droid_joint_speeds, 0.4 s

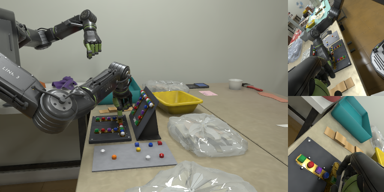R joints 50 8 -57 82 60 -70 -33, 468 92 785, 9 -1 -100, 5 100 0, 11, tips 18 28 106, 17 66 108, 6 43 74, -10 41 66, -21 39 59. L joints 32 82 -12 111 121 -89 -51, 342 338 997, 0 0 -100, -17 99 0, 17, tips 17 -25 106, 17 -70 108, 6 -44 74, -10 -40 66, -21 -39 59. Torso joints 360. Base. Camera 420 -847 1098, 15 96 -23, 99 -15 0

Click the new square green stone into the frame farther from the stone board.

[0.00, 0.04, 0.02, 0.02, 0.02, -0.01, -0.02, 0.89, 0.000, 0.000, 0.000, 0.001, -0.003, 0.000, 0.000, 0.000, 0.000, 0.000, 0.000, 0.000, 0.000, 0.000, 0.000, 0.00, 0.00, 0.00, 0.00, 0.00, 0.00, 0.00, 0.82, 0.000, 0.000, 0.000, 0.000, 0.000, 0.000, 0.000, 0.000, 0.000, 0.000, 0.000, 0.000, 0.000, 0.000, 0.000, 0.000, 0.000, 0.000, 0.000]
